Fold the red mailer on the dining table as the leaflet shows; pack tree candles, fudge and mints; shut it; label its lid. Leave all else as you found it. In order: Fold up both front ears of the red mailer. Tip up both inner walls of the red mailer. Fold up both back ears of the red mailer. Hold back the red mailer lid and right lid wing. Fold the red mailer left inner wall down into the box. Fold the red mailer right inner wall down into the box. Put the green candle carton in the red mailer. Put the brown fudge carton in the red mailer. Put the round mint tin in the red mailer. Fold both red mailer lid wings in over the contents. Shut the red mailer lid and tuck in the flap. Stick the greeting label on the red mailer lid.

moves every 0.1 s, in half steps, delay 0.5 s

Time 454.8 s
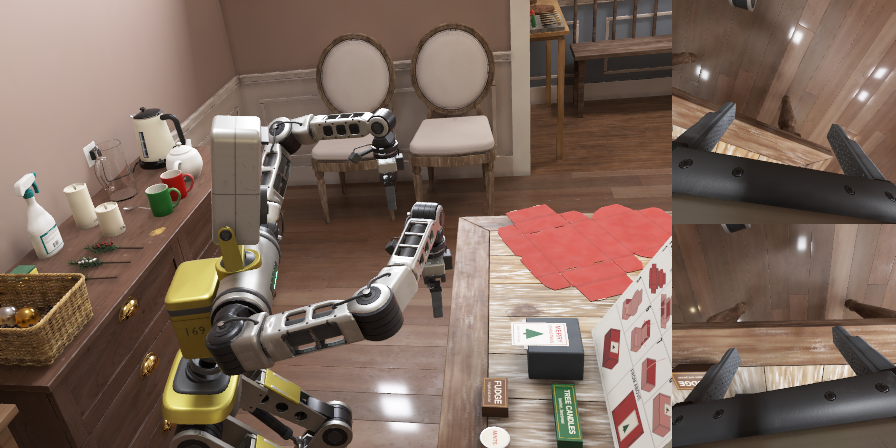C528 R524713554500600500501500600110e492670491 L508690644500600500500500600110e441644669

hold
R500496500 L500496500
R500486500e500486500 L500486500e500486500
R500474500e500472500 L500474500e500472500
R500464500e500462500 L500462500e500462500
R500454500e500458500 L500454500e501458498
R500450500e499456502 L500450500e499456497
R500456500e499458502 L500456500e498460499
R500460500e500462500 L500462500e500462500
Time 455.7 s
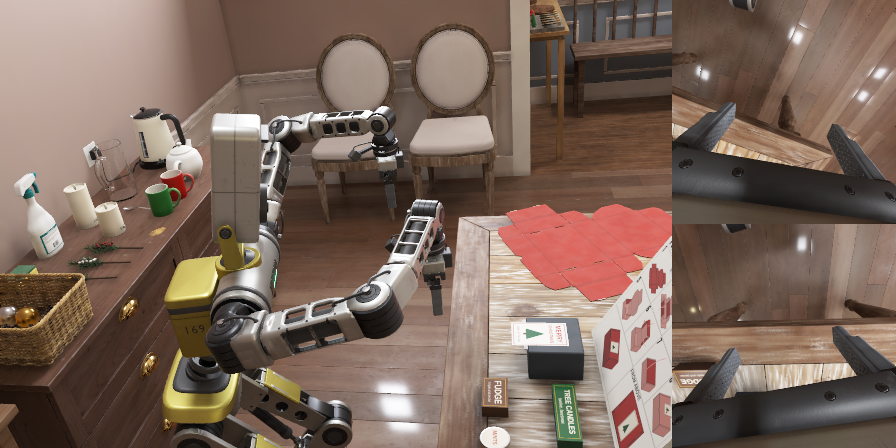C528 R524711554500600500501500600110e491669491 L508687644500600500500500600110e441643669

R500460500e500462500 L500462500e500462500
R500464500e500462500 L500464500e500462500
R500464500e500462500 L500462500e500462500
R500464500e500462500 L500464500e500462500
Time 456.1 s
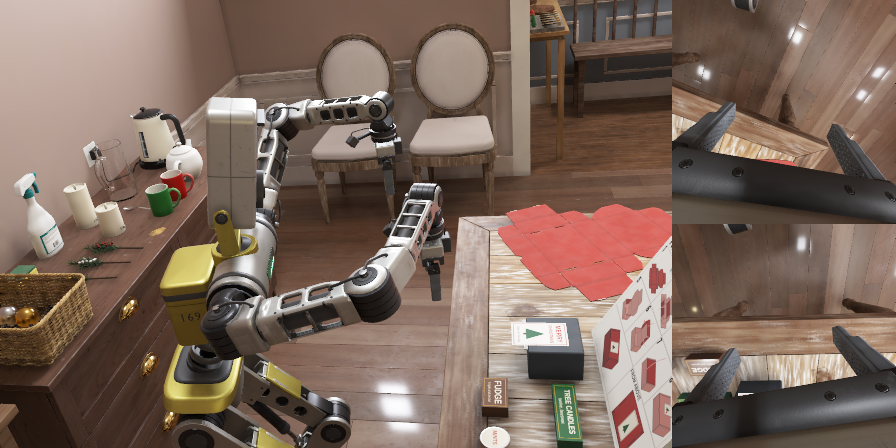C528 R524702554500600500501500600110e491659491 L508678644500600500501500600110e441634669

R500464500e500464500 L500464500e500462500
R500464500e500464500 L500464500e502464501
R500462500e500462500 L500462500e502462501
R500462500e500460500 L500462500e500460500
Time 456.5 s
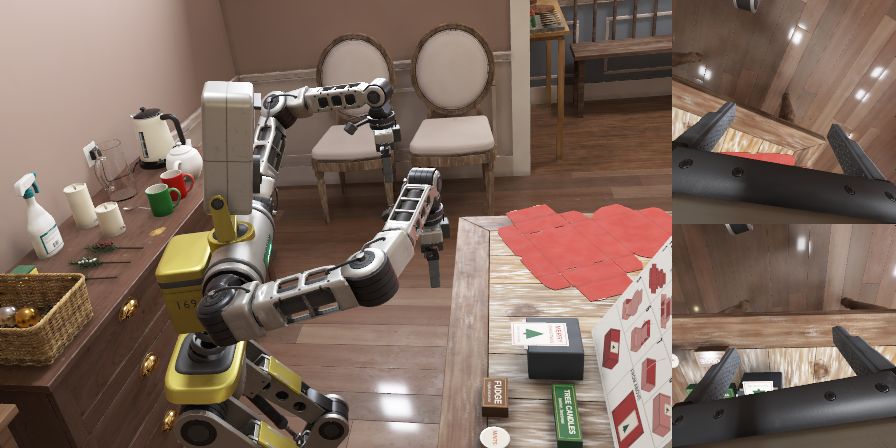C528 R524692554500600500501500600110e491651491 L508669644500600500500500600110e441625669

R500460500e500460500 L500460500e500460500
R500464500e501462498 L500464500e499462502
R500476500e501470498 L500476500e499468504
R500490500e501484498 L500490500e501484503
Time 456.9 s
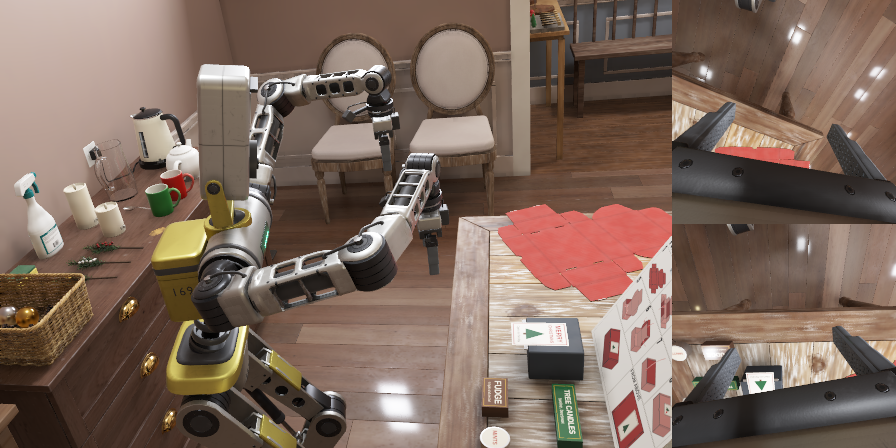C528 R524684554500600500501500600110e491642491 L508660644500600500500500600110e441617669

hold
hold
L500498500
hold
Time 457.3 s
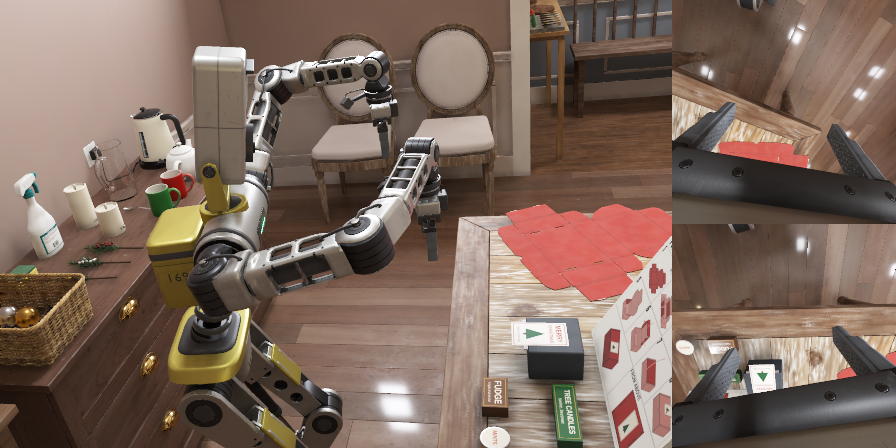C528 R524676554500600500501500600110e491633491 L508652644500600500500500600110e441608669

hold
B500500504
B500500513
R500500500 B499500524
R499500502 L499500502 B499500535
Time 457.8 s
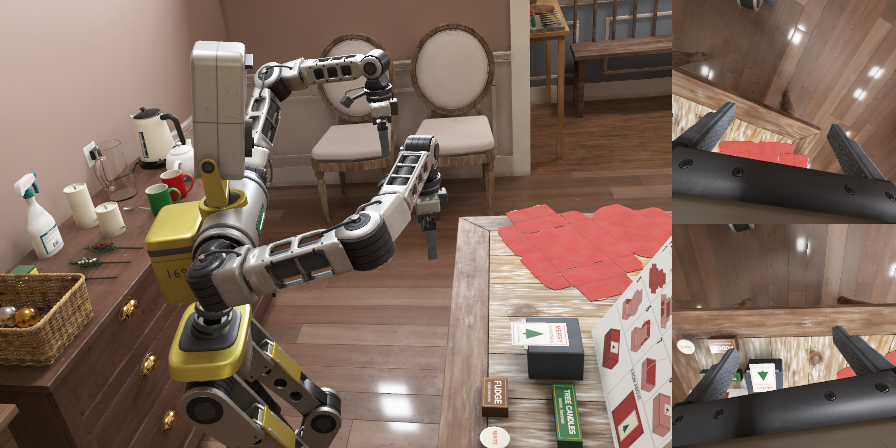C528 R524675554500600500501500600110e492632491 L508652644500600500500500600110e441606669

R499500502 B499500544
L499500502 B499500553
L499500502 B499500560
R499498502 B498500566
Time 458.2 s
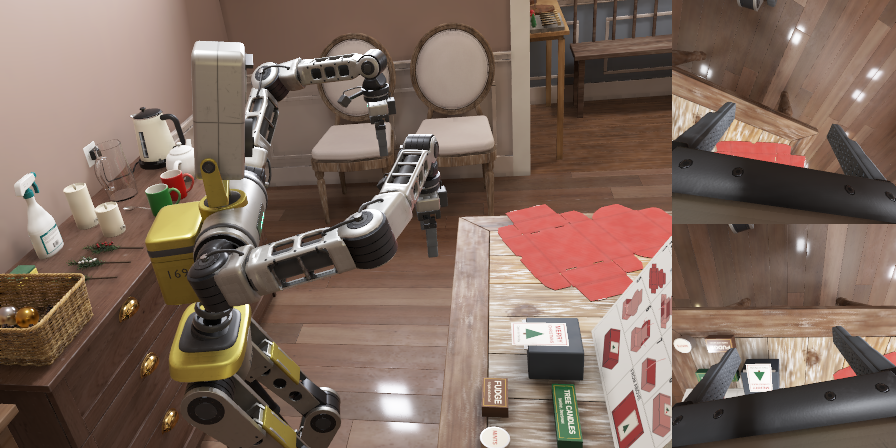C528 R524675557500600500498500600110e493631492 L506652646500600500498500600110e439606670

L499500502 B498500571
R499500502 B498500575
B498500577
B498500577
